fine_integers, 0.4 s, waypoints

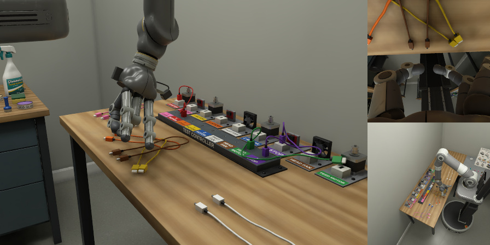R 283 14 76, -47 -1 -88, -14 -99 8, 19, tips 0 -22 158, 30 125 157, 0 20 160, -30 125 157. Base. Camera -84 -749 378, 57 76 -31, 80 -60 -1
28348,1444,7571,29942,-2365,-7557,1889,0,-2184,15769,3034,12495,15676,0,2035,16013,-3034,12478,15672,0,0,0

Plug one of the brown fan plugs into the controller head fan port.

30740,1129,2368,29981,-1895,-8157,1874,0,-2168,15774,3034,12501,15669,0,2073,15977,-3034,12488,15661,2,0,1
